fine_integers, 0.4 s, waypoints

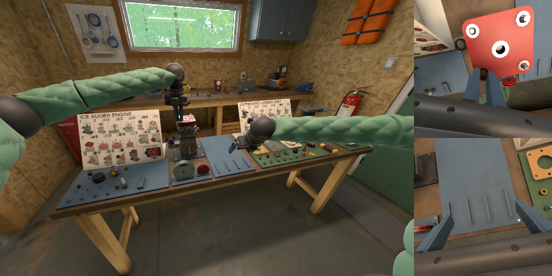R 647 -337 126, 57 -1 -82, -1 -100 0, 106. L 826 -64 247, 0 0 -100, -43 -90 0, 12. Base. Camera 149 -28 518, 83 -22 -50, -26 -97 0
64738,-33695,12580,29930,-98,9438,10564,82583,-6357,24692,30610,-6954,-27,1201,0,0,0

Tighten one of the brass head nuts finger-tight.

64753,-33706,12571,29932,-98,9437,10564,82657,-6342,24614,30625,-6925,-43,2701,0,1,3
